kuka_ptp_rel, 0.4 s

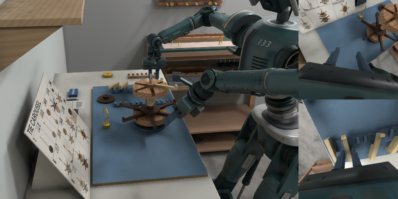R joints 71 91 -89 102 -94 72 -73, 347 -509 51, 0 -2 -100, 100 -10 1, 20. L joints 120 53 -125 127 -103 36 33, 446 112 196, 43 -47 -78, -74 -67 -1, 52. Torso joints 443. Base. Camera 759 1068 756, -22 -87 -44, -97 24 1

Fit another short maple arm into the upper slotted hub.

R: PTP_REL {A1 -0.24, A2 -0.19, A3 -0.16, A4 -0.15, A5 -0.07, A6 -0.35, A7 0.06}
R: GRIP(0.0)
